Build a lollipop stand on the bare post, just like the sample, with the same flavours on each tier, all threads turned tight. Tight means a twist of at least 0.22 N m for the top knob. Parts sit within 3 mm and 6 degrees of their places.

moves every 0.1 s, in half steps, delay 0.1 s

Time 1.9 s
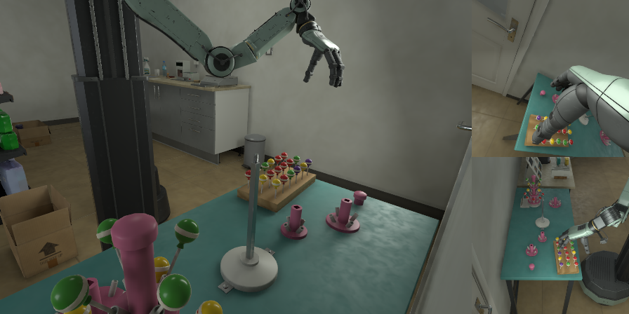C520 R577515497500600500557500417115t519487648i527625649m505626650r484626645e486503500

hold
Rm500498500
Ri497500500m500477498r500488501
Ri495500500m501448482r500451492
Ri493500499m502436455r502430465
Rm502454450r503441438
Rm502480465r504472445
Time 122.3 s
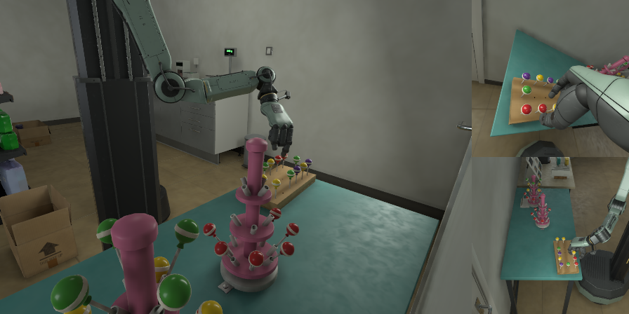C520 R543574478500600500533500406027t520524649i520588650m508552589r486548580e447523479

R500534498i500494500
R500528498t499505500i500493500
R500518500t500504500i501493500
Rt500504500i501493500
Rt500504500i501493500
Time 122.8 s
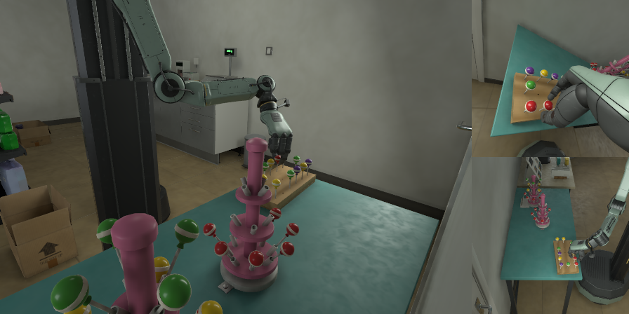C520 R543582478500600500533500406015t520530649i521578651m508552589r486548580e447523479

Rt500504500i501494500
Rt500505500i501493500
Rt500503499i500496498r500500499
Rt501507498i501493497m500500497r500500497
R500496500t501511497i501490496m500499496r500500496
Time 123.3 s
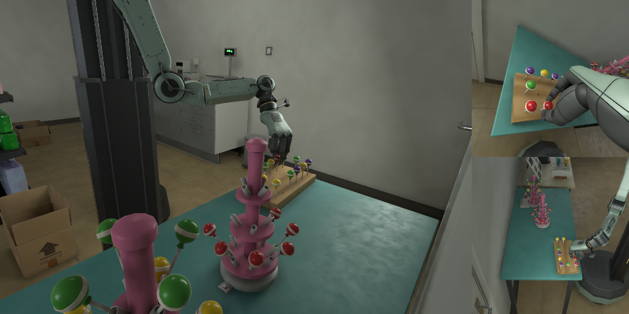C520 R543581478500600500533500406011t520532649i521573651m508552590r486549579e447523479

R500472500
R500446496498500498500m500500496r500500497
R495432474495506490500m500500496r500500497
R491432445489512483500m500500496r500500497
R484444417487516479500m500500496r500501497
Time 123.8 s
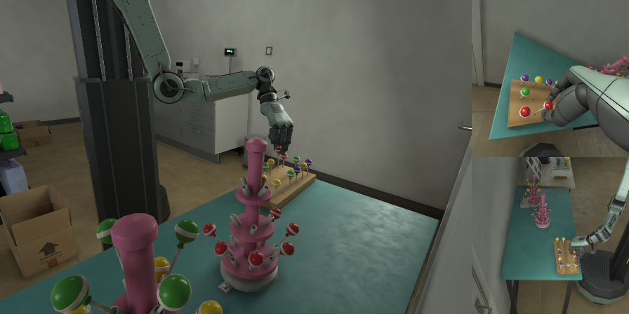C520 R542569474505600497530496405010t520533648i521572650m508552583r487549574e443524477

R478460395485520479500m500500496r500501497
R470470386485522479500
R466476386485526479500m500501497r500501497
R462482388485528481500
R458486388485530485500
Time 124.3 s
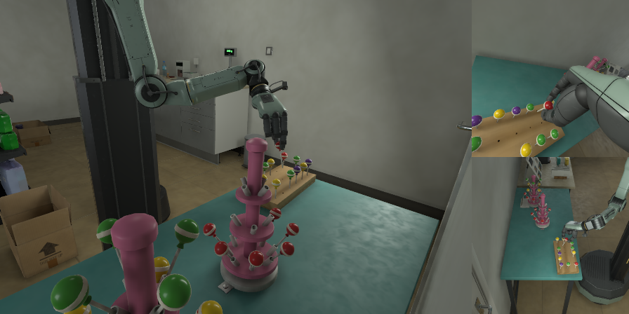C520 R536559444523596482508480402010t520533648i521572650m508553578r486550569e431527471

R452490389485534487500m500501498r500501498
R450494391487536489500
R448500393486536491500
R444504393484538493500
R444512397484540497500
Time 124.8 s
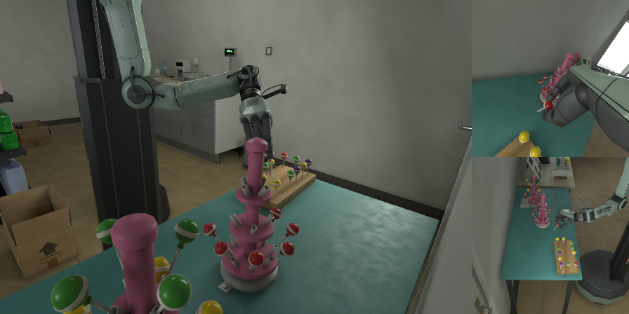C520 R522557414524590464475470408011t520533648i521572650m508554576r486551567e427527468

R447522405484540499500
R460532422486536501500
R473536440488530501500
R486530461492520502500
R495520480494512502500
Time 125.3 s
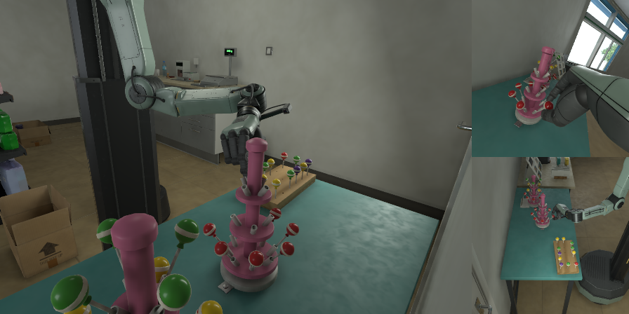C520 R510564391510585448448460425011t520533648i521572650m508554575r486551567e434526465

R498512492
hold
R498502498500502500500
hold
R500500500
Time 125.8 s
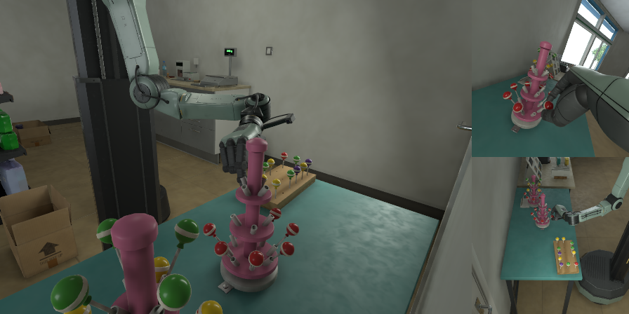C520 R510566389507584446445458428011t520533648i521572650m508554575r486551567e436526465

hold
R500502500
R501510490506500500500
R501518482510500503500
R501518484508500502500
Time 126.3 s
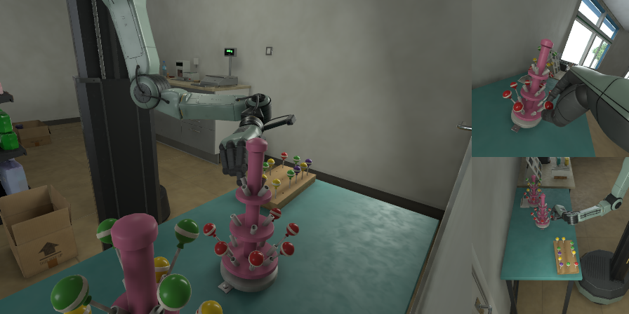C520 R510568388507586449445461426011t520533648i521572650m508554575r486551567e437526464

R501512488504500500500
hold
hold
hold
hold
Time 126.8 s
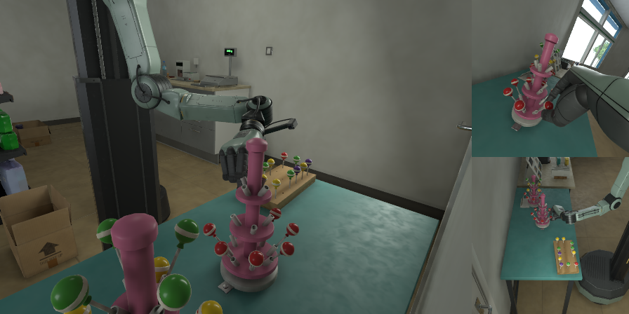C520 R510570386506587451445462426011t520533648i521572650m508554575r486551567e438525463

hold
R500504496
R500508494
R500510494
R500510496
R500508494
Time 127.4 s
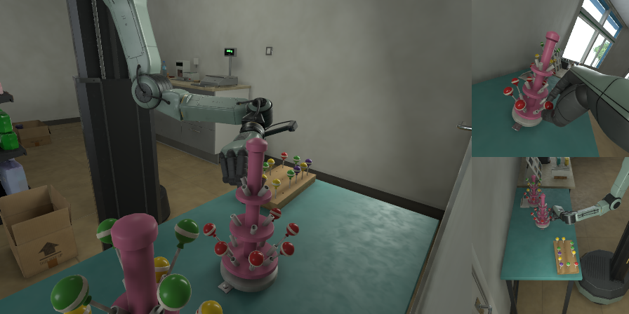C520 R510572385506587451445462426011t520533648i521572650m508554575r486551567e438525463

R498508494
R498510494
R500510494
R500508494
R500508494
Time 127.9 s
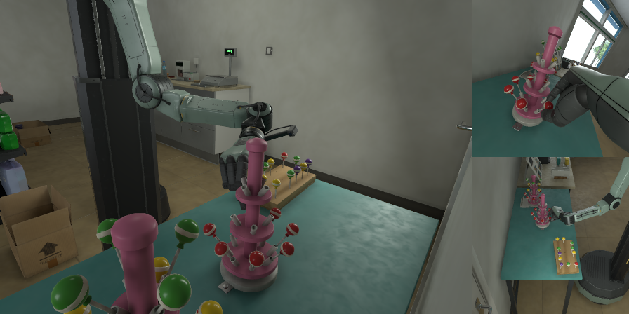C520 R510575383507587451445462426011t520533648i521572650m508554575r486551567e439525462

R500508496
hold
hold
R500502498500496502500t501507499i501494499
R500502498500494504500t500502500i500498500
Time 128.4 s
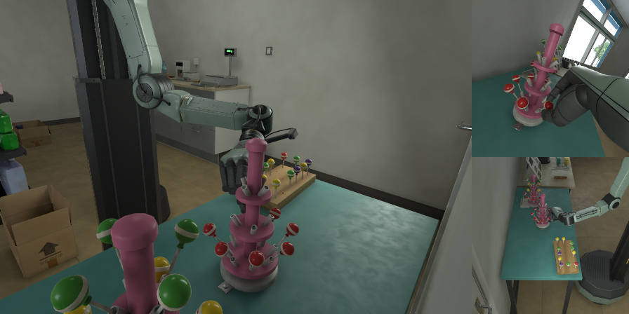C520 R510576383507587450445462426011t520533648i521572650m508554575r486551567e439525462

Rt500499500i500501500
hold
Rt500499500
Rt500499500i500501500
Rt500496500i499504500
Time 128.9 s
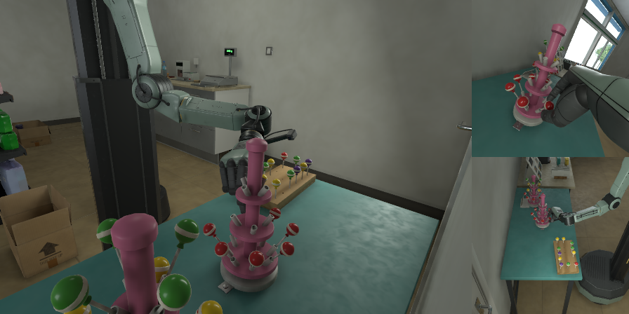C520 R510576382506587451448461424013t519531649i521574650m508554575r486551567e439525462

R500496502t500493500i498510500m500499505r500498505
R499476514500498500500t500491500i498513500r500497507
R498456530502492502500t500494500i499510500m500499509r500497508
R505448552504476506500t500498500m500500507r500499507
R514450573505462510500t500501500m499500507r500500505
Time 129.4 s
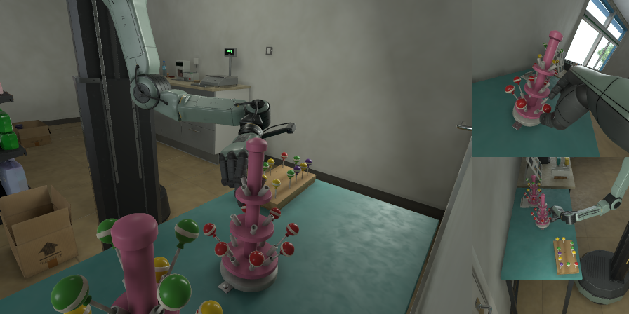C520 R511569387508587452452461421028t519522649i519588650m508552583r487548575e433526465

R521462587507454514500t500502500m500499504
R529474592507450514500m500500503r500500502
R535482594507450514500
R537488594507450514500
R539492596507450512500
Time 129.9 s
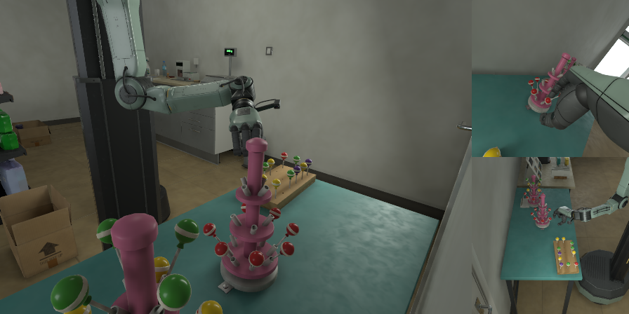C520 R518561413515592463497463407027t519524649i519589650m508552589r487548580e420528469

R539496596509450513500
R541498596509448515500
R541502596509448515500
R541504594509450513500
R543506594509450513500
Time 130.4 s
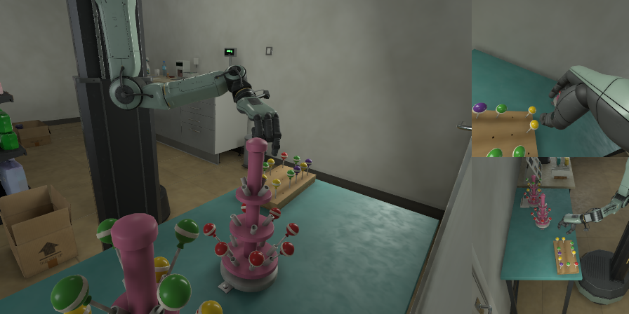C520 R529560440516596477545472415027t519524649i519589650m508552589r486548580e418528469

R543510596511450515500
R543510596511450515500
R543514594509450513500
R545518593509450513500
R543522590509450513500
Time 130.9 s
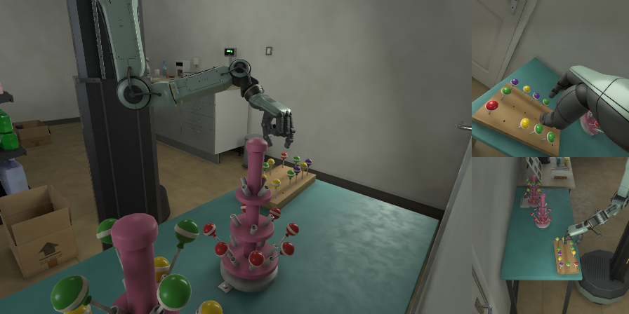C520 R540564467510599491582486444027t519524649i519589650m508552589r486548580e425527471

R541526586509452513500
R534530572509460511500
R525530551508468508500
R514526531506478504500
R507520512504488502500
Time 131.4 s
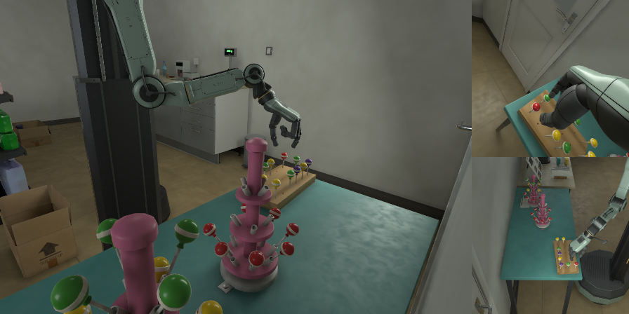C520 R549571486501600499597499478027t519524649i519589650m508552589r486548580e434526473

R502512502502494502500
R502504502
hold
R500500500
hold
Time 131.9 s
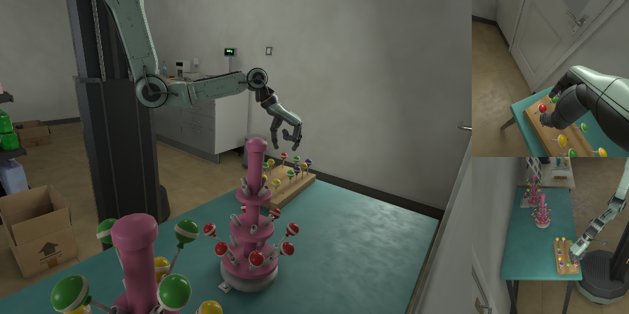C520 R550573487500600500598500482027t519524649i519589650m508552589r486548580e435526473

hold
R500516500t500502500i500497500
R502532500t500505500i500494500
R502536500i500494500
R500530498502500498500t500504500i501493500
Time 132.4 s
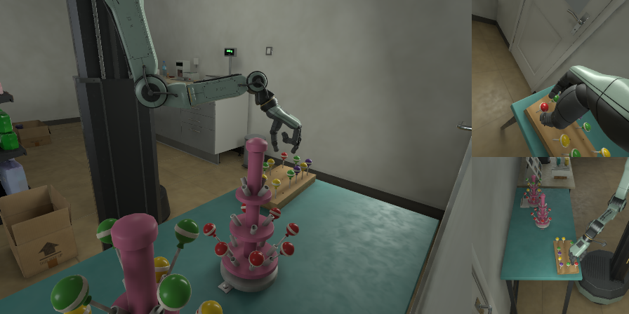C520 R550578487500600500598500482022t519527649i520585650m508552589r486548580e435526473

R498516498t500504500i501493500
Rt500504500i501493500
Rt500504500i501494500
R502500500t500504500i501494500
Rt500505500i501494500
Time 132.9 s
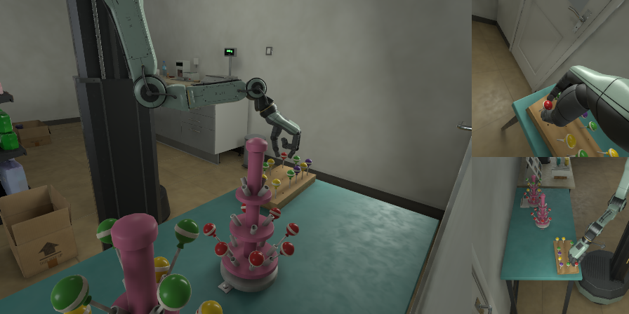C520 R550581487500600501598500482012t520532649i521575651m508552589r486548580e434526472

R500500500t500503499i500496499
Rt501507498i501493497m500500498r500501498
R498496500t501510497i501490496m500500496r500500496
R500472500
R500448496t501511497i502490497m500500496r500500496
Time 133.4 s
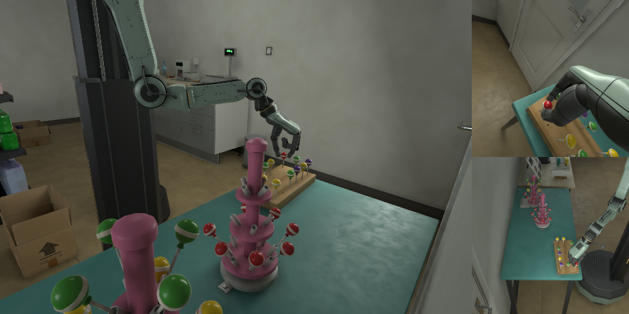C520 R550580487500600501598500482010t520533649i521573650m508553586r486548577e434526472

R491434475498496498500i502490497m500500496r500500497
R479430451496490496500t501511498m500500496r500500497
R464440424496488494500t501510498m500500496r500501497
R453454405494486492500
R448466397492486492500m500500496r500501497
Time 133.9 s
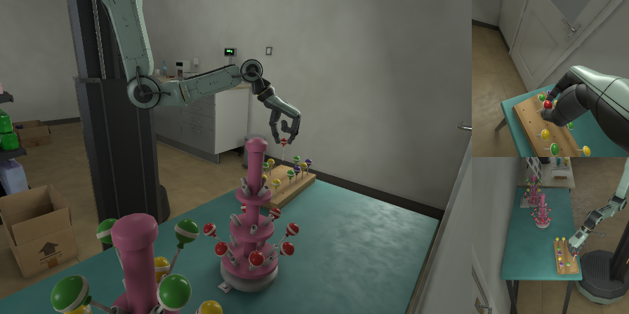C520 R544563474505600498599495489010t520534649i522573650m508553580r486549572e425527469

R448472395492488492500
R447480399492488492500m500501497r500501497
R445486405490488493500
R447492409490488493500
R449494411490490491500r500502499
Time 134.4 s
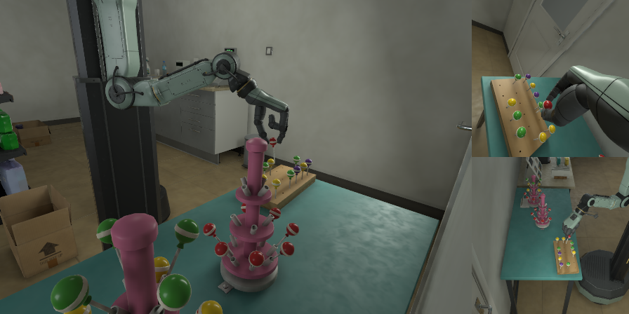C520 R530556446514599493599486502010t520534649i522573650m508554576r486550568e412528471

R449496413488490491500
R447500415488490493500
R447502415488490493500
R447504415486490493500
R447508415486490493500
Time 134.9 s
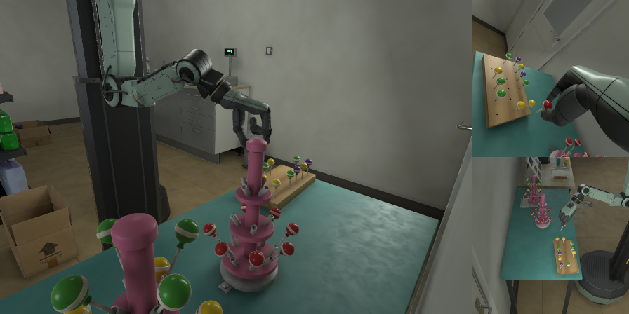C520 R515555422524596485596478515010t520534649i522573650m508554576r486552567e410527476

R447512415486490493500
R445514415484490493500
R443518413484488493500
R441524409482488493500
R447528411482490495500
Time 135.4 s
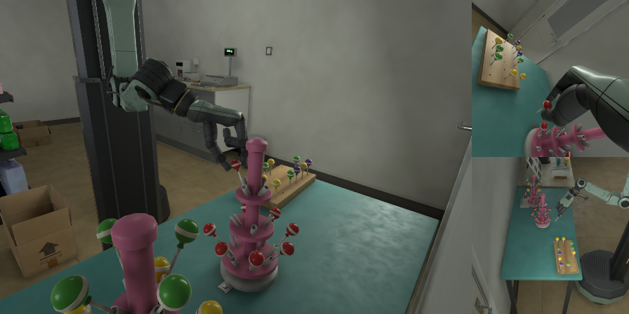C520 R500558397535590475592472529010t520534649i522573650m508554576r486552567e415528473

R458532424486490495500
R473532444488492497500
R488524467492496500500
R497516486496498500500
R500508496
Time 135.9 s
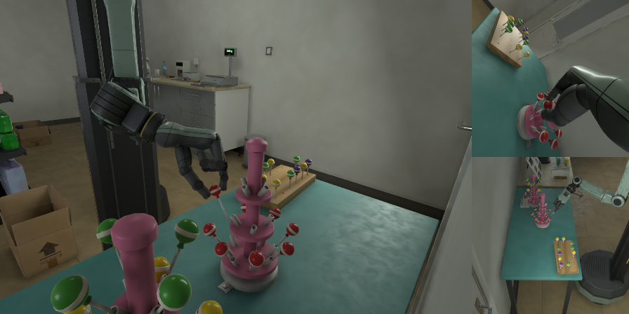C520 R492566381542585468588472539010t520534649i522573650m508554576r486552567e418528465

hold
R500502498
hold
R500500500
Rt502511497
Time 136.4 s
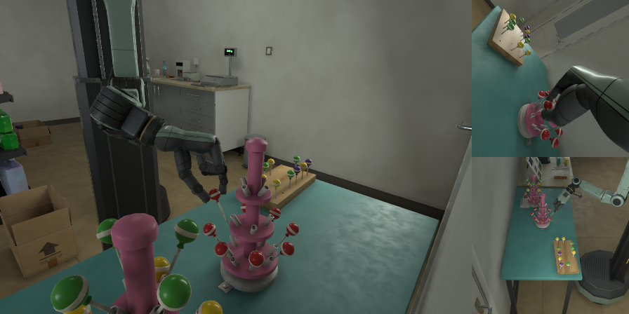C520 R492566381542585468588472539010t520534649i522573650m508554576r486552567e418528465

R504504498500500502500
R510518493500502504500
R515528489500502504500
R515530489
R513528489
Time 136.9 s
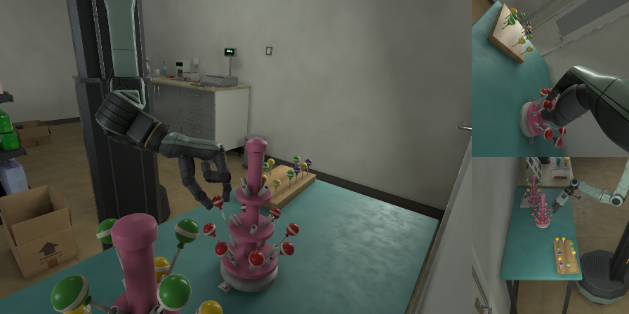C520 R495572378539586468589474538010t520534648i522573650m508554576r486552567e419527462

R511524491
R508518492
R504510496
hold
hold
